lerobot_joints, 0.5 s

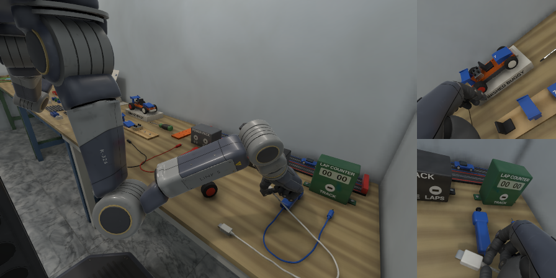R joints 84 22 -34 97 31 -81 -5, 392 -503 63, 12 21 -97, 83 -56 -2, 0, tips 18 37 106, 20 53 107, 6 45 63, -10 43 56, -22 42 51. L joints 80 53 -36 85 55 -94 -26, 427 538 196, 0 0 -100, -100 0 0, 96, tips 15 12 123, 21 -106 124, 4 -106 125, -13 -107 122, -28 -104 102. Torso joints 584. Base. Camera -59 -620 414, 72 56 -41, 62 -78 4
{"right_j1.pos": 84.4, "right_j2.pos": 21.7, "right_j3.pos": -34.4, "right_j4.pos": 97.2, "right_j5.pos": 31.4, "right_j6.pos": -81.1, "right_j7.pos": -4.5, "right_grip.pos": 0, "right_thumb_x.pos": 17.7, "right_thumb_y.pos": 36.6, "right_thumb_z.pos": 105.6, "right_index_x.pos": 19.6, "right_index_y.pos": 52.9, "right_index_z.pos": 107.3, "right_middle_x.pos": 6.4, "right_middle_y.pos": 44.9, "right_middle_z.pos": 62.6, "right_ring_x.pos": -10.1, "right_ring_y.pos": 43.1, "right_ring_z.pos": 55.8, "right_little_x.pos": -22.1, "right_little_y.pos": 42.2, "right_little_z.pos": 51.1, "left_j1.pos": 79.6, "left_j2.pos": 53.2, "left_j3.pos": -36.2, "left_j4.pos": 85.4, "left_j5.pos": 55.0, "left_j6.pos": -94.0, "left_j7.pos": -25.5, "left_grip.pos": 100, "left_thumb_x.pos": 15.0, "left_thumb_y.pos": 12.0, "left_thumb_z.pos": 123.1, "left_index_x.pos": 21.1, "left_index_y.pos": -105.6, "left_index_z.pos": 124.2, "left_middle_x.pos": 4.0, "left_middle_y.pos": -106.2, "left_middle_z.pos": 125.3, "left_ring_x.pos": -12.6, "left_ring_y.pos": -106.9, "left_ring_z.pos": 121.5, "left_little_x.pos": -28.2, "left_little_y.pos": -104.4, "left_little_z.pos": 102.2, "t1.pos": 584.2, "forward.pos": 0.0, "left.pos": 0.0, "turn_left.pos": 0.0}

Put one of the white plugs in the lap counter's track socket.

{"right_j1.pos": 77.8, "right_j2.pos": 26.0, "right_j3.pos": -35.5, "right_j4.pos": 92.1, "right_j5.pos": 16.7, "right_j6.pos": -75.6, "right_j7.pos": 20.9, "right_grip.pos": 0, "right_thumb_x.pos": 17.7, "right_thumb_y.pos": 40.7, "right_thumb_z.pos": 103.5, "right_index_x.pos": 20.0, "right_index_y.pos": 49.5, "right_index_z.pos": 105.6, "right_middle_x.pos": 6.4, "right_middle_y.pos": 44.6, "right_middle_z.pos": 63.3, "right_ring_x.pos": -10.2, "right_ring_y.pos": 43.2, "right_ring_z.pos": 55.6, "right_little_x.pos": -21.7, "right_little_y.pos": 42.3, "right_little_z.pos": 51.2, "left_j1.pos": 79.5, "left_j2.pos": 53.3, "left_j3.pos": -36.1, "left_j4.pos": 85.4, "left_j5.pos": 55.0, "left_j6.pos": -94.1, "left_j7.pos": -25.5, "left_grip.pos": 100, "left_thumb_x.pos": 15.0, "left_thumb_y.pos": 11.9, "left_thumb_z.pos": 123.1, "left_index_x.pos": 21.1, "left_index_y.pos": -105.6, "left_index_z.pos": 124.2, "left_middle_x.pos": 4.0, "left_middle_y.pos": -106.2, "left_middle_z.pos": 125.3, "left_ring_x.pos": -12.6, "left_ring_y.pos": -106.9, "left_ring_z.pos": 121.5, "left_little_x.pos": -28.2, "left_little_y.pos": -104.4, "left_little_z.pos": 102.2, "t1.pos": 583.7, "forward.pos": -0.2, "left.pos": 0.0, "turn_left.pos": 0.0}
